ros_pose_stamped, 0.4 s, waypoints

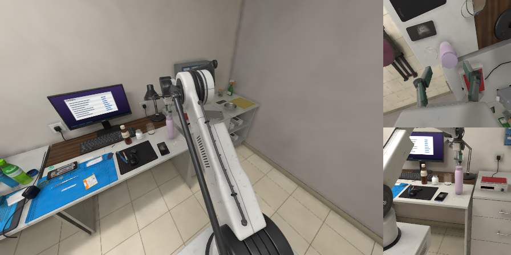R 889 -180 275, 9 -2 -100, 98 -18 9, 80. Camera 53 152 800, 66 -44 -61, -55 -84 0
pose: {position: {x: 0.8892, y: -0.1803, z: 0.2751}, orientation: {x: 0.769, y: 0.638, z: 0.029, w: 0.034}}
gripper: {position: 0.0796}

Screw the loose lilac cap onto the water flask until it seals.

pose: {position: {x: 0.8418, y: -0.1706, z: 0.3072}, orientation: {x: 0.754, y: 0.626, z: 0.124, w: 0.154}}
